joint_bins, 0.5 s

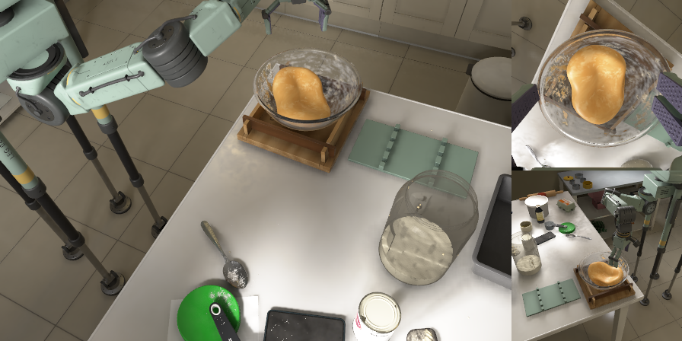R joints -17 114 -84 67 110 -104 136, 576 475 232, 0 0 -100, 75 67 0, 120. Torso joints 587. Base. Camera 1069 -302 912, -39 45 -81, 81 58 -6

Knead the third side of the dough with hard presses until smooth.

done
